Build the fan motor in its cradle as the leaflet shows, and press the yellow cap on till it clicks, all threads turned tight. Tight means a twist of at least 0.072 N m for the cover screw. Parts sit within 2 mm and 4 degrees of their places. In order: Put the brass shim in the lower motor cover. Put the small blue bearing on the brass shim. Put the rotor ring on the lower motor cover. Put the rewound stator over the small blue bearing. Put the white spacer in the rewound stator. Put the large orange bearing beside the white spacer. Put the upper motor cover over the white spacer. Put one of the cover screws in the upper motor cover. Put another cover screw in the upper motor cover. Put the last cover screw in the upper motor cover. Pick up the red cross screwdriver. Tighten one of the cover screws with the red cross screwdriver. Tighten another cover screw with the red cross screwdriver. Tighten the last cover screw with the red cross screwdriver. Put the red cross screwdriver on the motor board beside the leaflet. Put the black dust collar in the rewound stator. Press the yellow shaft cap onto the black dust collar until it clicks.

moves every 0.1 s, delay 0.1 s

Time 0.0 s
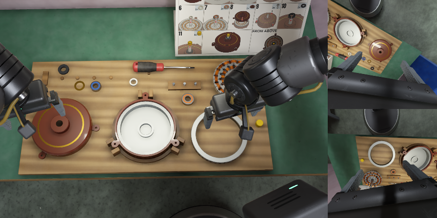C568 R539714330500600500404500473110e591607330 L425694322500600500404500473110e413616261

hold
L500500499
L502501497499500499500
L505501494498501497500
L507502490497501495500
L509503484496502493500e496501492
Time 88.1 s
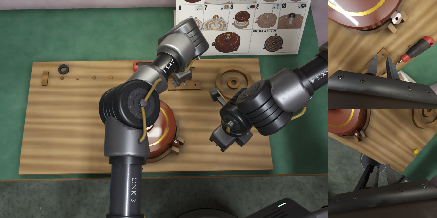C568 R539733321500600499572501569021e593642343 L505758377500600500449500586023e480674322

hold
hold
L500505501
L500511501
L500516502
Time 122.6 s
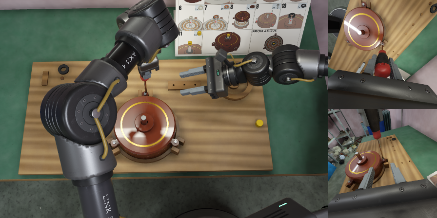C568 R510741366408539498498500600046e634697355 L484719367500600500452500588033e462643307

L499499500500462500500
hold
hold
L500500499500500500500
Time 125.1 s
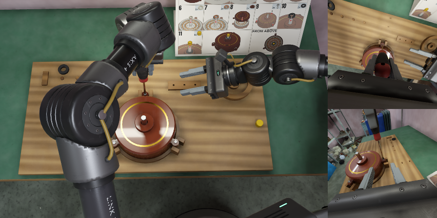C568 R510741366408539498498500600046e634697355 L483721366500600499600500492033e463640305

L500501501501562499500e497501501
L500501501500562499500e496503502
L500501501500562499500e497502501
L501501501500562499500e498501500
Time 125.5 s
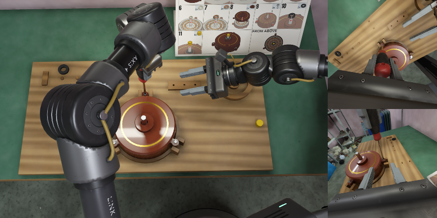C568 R510741366408539498498500600046e634697355 L483721366499600499558500419033e464640305

L501501500500562499500e499499499
L501501500500562499500
L501501500500558499500
L501501500500537499500
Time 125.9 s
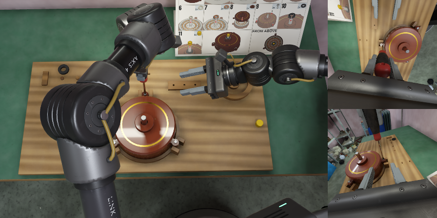C568 R510741366408539498498500600046e634697355 L483721366499600500475500403033e464639304

L501501500500515499500
hold
hold
L501497500
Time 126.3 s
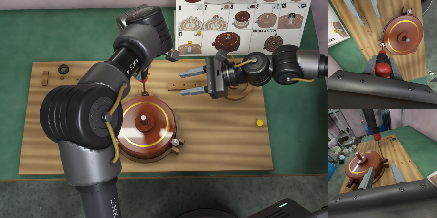C568 R510741366408539498498500600046e634697355 L483721366499600500444500417033e465637303

L501493500500496499500
L501493500500476499500
L500496499500453500500
L499499499499440500500
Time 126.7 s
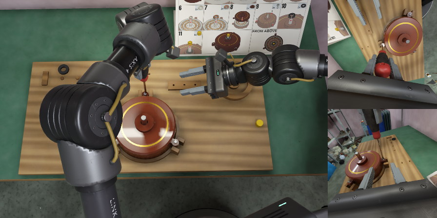C568 R510741366408539498498500600046e634697355 L483720366500600500454500411033e465637303

L499500499499437500500
L500500500500439500500
L501500499500439500500e495509505
L501500499500438500500e498505503
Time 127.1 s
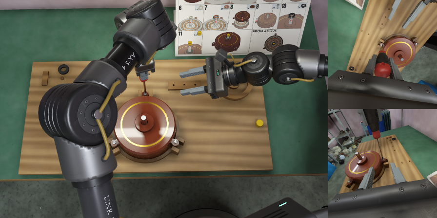C568 R510741366408539498498500600046e634697355 L483720366500600500537500407033e462641306

L501500499500438501500e500501500
L501499499500438501500e500500500
L501499500500439500500e500500500
L501500500500438500500e500500500
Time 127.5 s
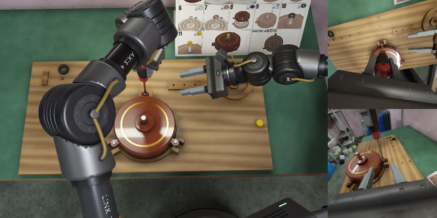C568 R510741366408539498498500600046e634697355 L483720366500600500595500468033e461642307

L500500500500438500500e500500500
L501500500500439500500e500500500
L501500500500438500500e500500500
L501500500500438500500e500500500
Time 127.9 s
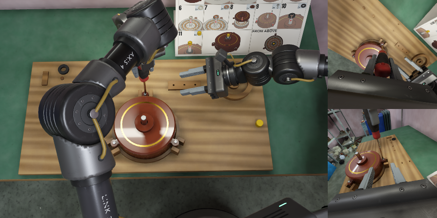C568 R510741366408539498498500600046e634697355 L484720366500600500586500552033e461643307

L500499501500438500500e501500500
L500499501500438500500e500501500
L500499501500438500500e501500500
L500500500500438500500e501500500
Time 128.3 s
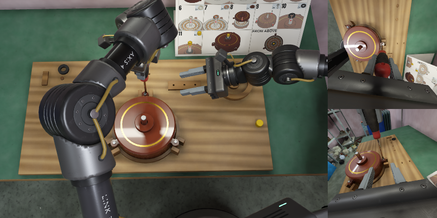C568 R510741366408539498498500600046e634697355 L484720366500600500516500599033e461643307

L499500500500438500500e500500500
L499500500500438500500e500500500
L499500500500442500500e500500500
L500500500500462500500
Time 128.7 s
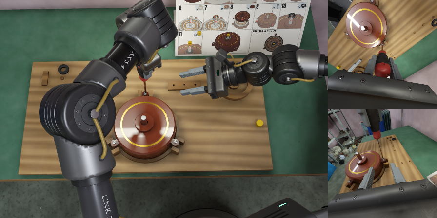C568 R510741366408539498498500600046e634697355 L483720367500600500435500576033e461643307

L500499500500484500500
hold
hold
L500500499
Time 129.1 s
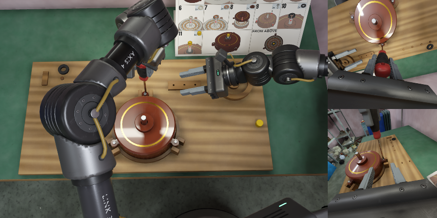C568 R510741366408539498498500600046e634697355 L483720367500600500413500550033e462643307

L499500499
L498501499
L498503499
L499505499
L500504499500513500500
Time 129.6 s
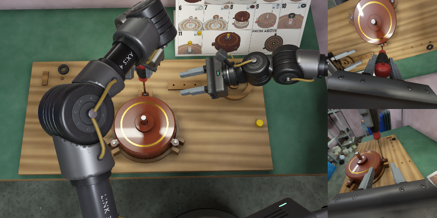C568 R510741366408539498498500600046e634697355 L483721366500600500413500550033e461643307

L500502499500536500500
L500501499499554500500e506489494
L501501499499560500500
L501501499499561500500e506494497
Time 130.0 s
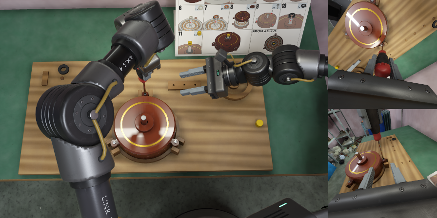C568 R510741366408539498498500600046e634697355 L483721366501600501451500587033e461642306

L501501499499561501500e504498498
L500501499499561500500e501501500
L500501499499562500500e499502501
L500501499500563500500
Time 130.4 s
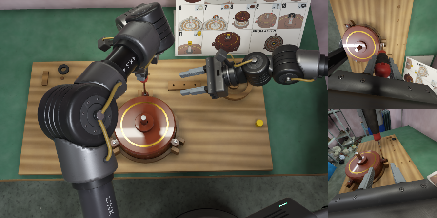C568 R510741366408539498498500600046e634697355 L483721366500600500534500594033e463640305

L500501499500562500500e501500500
L500501500500561500500e500502501
L500501500499561500500e500503502
L500501500499562500500e500502502
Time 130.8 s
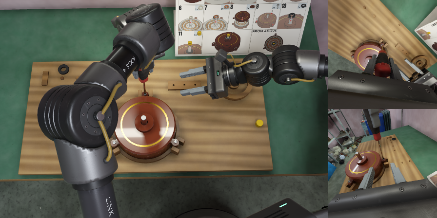C568 R510741366408539498498500600046e634697355 L483721366500600500590500544033e463640305

L500501500500562500500
L500501500500562499500e500500500
L500501500500561499500e498502501
L500501500500561499500e498502501
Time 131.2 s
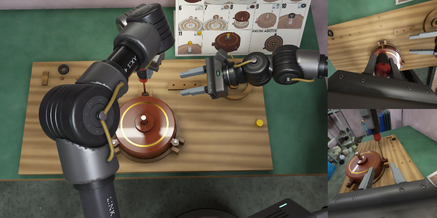C568 R510741366408539498498500600046e634697355 L483721366499600500587500450033e463639305

L500501500500561499500e498502501
L501501500500562499500e498501501
L501501500500562499500e499501501
L501501500499563499500e500500500
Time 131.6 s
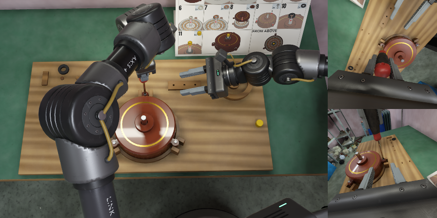C568 R510741366408539498498500600046e634697355 L483721366499600500519500402033e463639305

L501501500499563499500
L501501499499549499500
L501501499500525499500
hold
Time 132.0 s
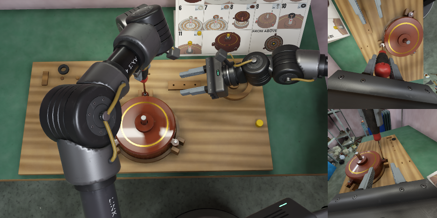C568 R510741366408539498498500600046e634697355 L483721366499600500447500415033e464638304

L500501500499501500500
hold
hold
L500497499
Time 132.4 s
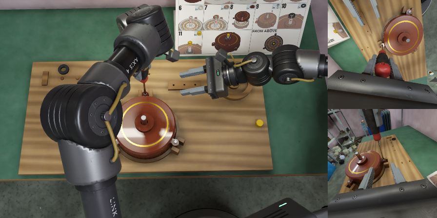C568 R510741366408539498498500600046e634697355 L483721366499600500444500417033e465637304

L500494499500495499500
L500493500500475499500
L500496500500453500500
L501499500500441500500
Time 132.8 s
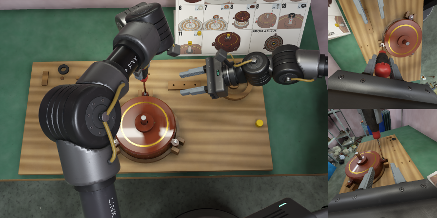C568 R510741366408539498498500600046e634697355 L483720366500600500463500407033e464637303

L501500500500438500500
L500500499500438500500
L500500499500439500500e496508504
L500500499500438500500e499503502
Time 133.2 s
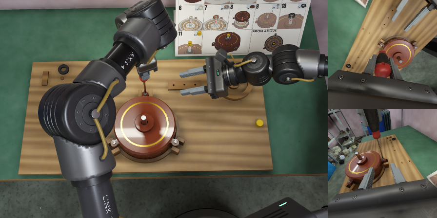C568 R510741366408539498498500600046e634697355 L483720366500600500546500411033e462642306

L501499500500438500500e501500500
L501499500500438500500e500500501
L500500500500439500500e500500501
L500500500500438500500e500500500
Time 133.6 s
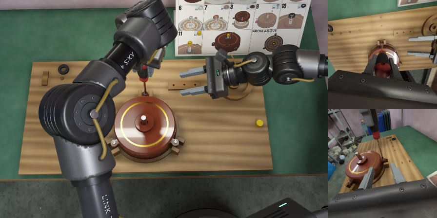C568 R510741366408539498498500600046e634697355 L483720366500600500598500479033e461643307

L500500500500439500500e500500500
L500499500500437500500e501499500
L500499500500437500500e500500500
L500500500500438500500e500501501
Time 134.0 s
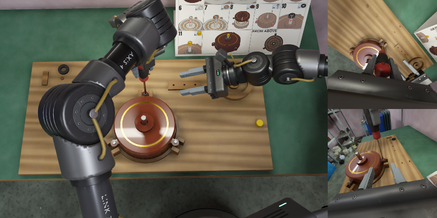C568 R510741366408539498498500600046e634697355 L483720366500600500579500561033e461643307

L500500500500439500500e500500500
L500500500500438500500e500499500
L500500500500437500500e500499500
L500499500500438500500e500500500
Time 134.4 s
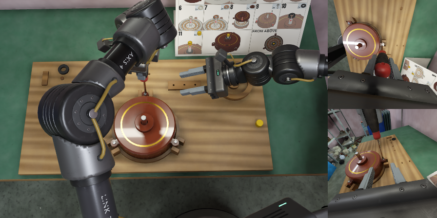C568 R510741366408539498498500600046e634697355 L483720366500600500505500600033e461643307

L499500499500438500500e500500500
L500500500500438500500e501499499
L499500500500441500500
L500499500500462500500
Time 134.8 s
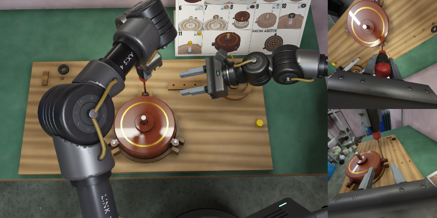C568 R510741366408539498498500600046e634697355 L483720366500600500427500569033e461643307

L500500499500484500500
hold
hold
hold
L499499500
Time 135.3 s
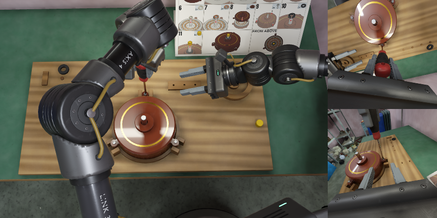C568 R510741366408539498498500600046e634697355 L483720366500600500413500550033e460644307

L498500500
L498502500
L499505499500504500500
L500504500500524500500e502495497
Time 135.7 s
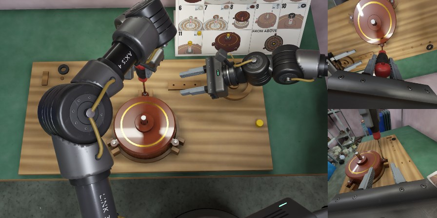C568 R510741366408539498498500600046e634697355 L483721366500600500413500550033e460644307

L500501500500546500500e505489494
L501500499500558500500
L501500499500561501500
L501500499500561501500e506494497
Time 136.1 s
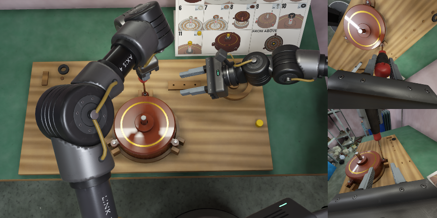C568 R510741366408539498498500600046e634697355 L483721366500600501460499592033e461641306

L501500499499562500500e503498499
L501500499499562500500e501501501
L500500499499562500500e500502501
L500500499499562500500e500502501
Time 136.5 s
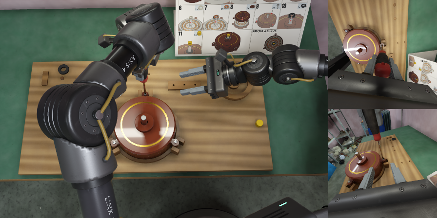C568 R510741366408539498498500600046e634697355 L483721366500600500544500590033e462640305

L500500499499562500500
L500500499499562500500e502499500
L500500499499561500500e500502501
L500500499499562500500e499503501
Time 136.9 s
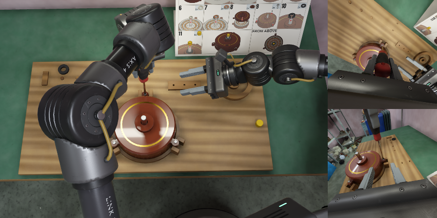C568 R510741366408539498498500600046e634697355 L483721366500600500597500524033e463639305

L500500499499562500500e500502501
L500500499500562500500
L500500499499561500500e501499499
L500500500499562500500e501501500
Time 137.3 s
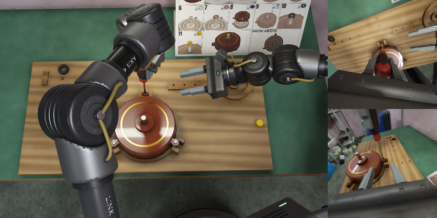C568 R510741366408539498498500600046e634697355 L483722366500600500581500442033e463639305

L500500500499562500500e500502501
L500500500499563500500e500500499
L500500499499562500500e499501500
L500500499499562499500
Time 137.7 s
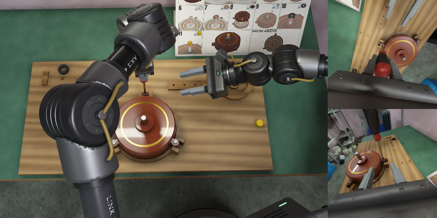C568 R510741366408539498498500600046e634697355 L483722366499600500507500400033e463640305

L500500499499558499500
L500500499499537500500
L501500499500516500500
hold
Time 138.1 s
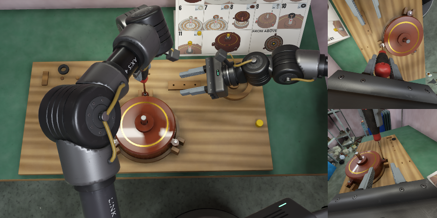C568 R510741366408539498498500600046e634697355 L483722366499600500445500416033e464637304

hold
L500496500
L500492500499495500500
L500493500500476500500
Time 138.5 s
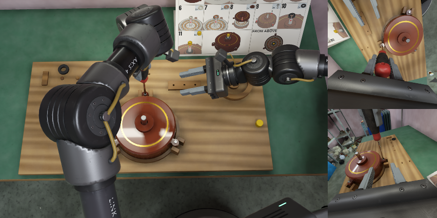C568 R510741366408539498498500600046e634697355 L483721366500600500445500417033e465637303

L501497499500454500500
L500500500500441500500
L499500500500439500500
L500500500500438500500
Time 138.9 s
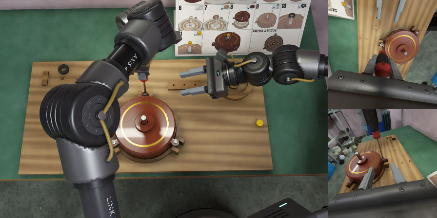C568 R510741366408539498498500600046e634697355 L483720366500600499505500400033e463639305

L500499499500438500500e495508504
L501500499500439500500e498503501
L500499500500439501500e500499498
L500499500500439500500e500500500
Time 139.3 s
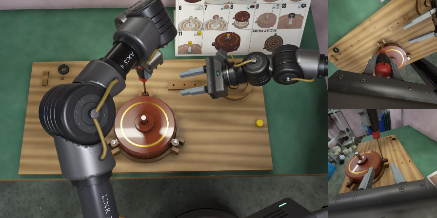C568 R510741366408539498498500600046e634697355 L483720366500600499580499439033e461643307

L500499500500438500500e499500500
L500500500500437500500e499501500
L500500500500439500500e500500500
L500500500500439500500e500499499
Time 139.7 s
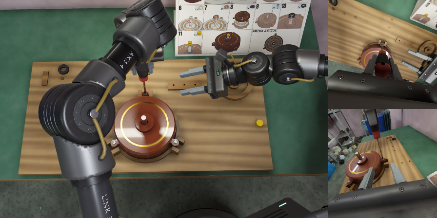C568 R510741366408539498498500600046e634697355 L483720366500600500599500511033e461643307

L500500500500438500500e500500501
L500500500500438500500e499500500
L500500500500439500500e500500500
L500499500500438500500e500499500
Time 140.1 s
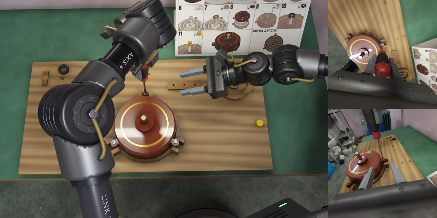C568 R510741366408539498498500600046e634697355 L483720366501600500547500588033e461643307

L500499499500437500500e501499501
L500499499500438500500e500500500
L500500499500438500500e500501501
L500500500500438500500e501499500
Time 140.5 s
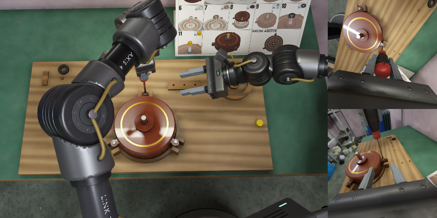C568 R510741366408539498498500600046e634697355 L483720366500600500462500593033e461643306

L499500500500442500500e500500500
L500500500500462500500
hold
hold
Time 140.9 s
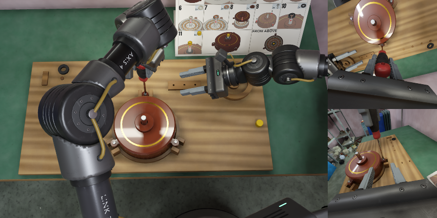C568 R510741366408539498498500600046e634697355 L483720366500600500414500550033e461643307

L500500499500500500500
hold
hold
L499500500
L498501500
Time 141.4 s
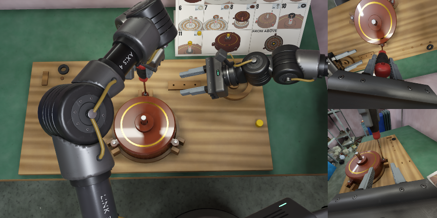C568 R510741366408539498498500600046e634697355 L483720366500600500413500550033e461643307

L498503500
L499505500500504500500
L500504500500524500500
L500502499500546500500e505490495
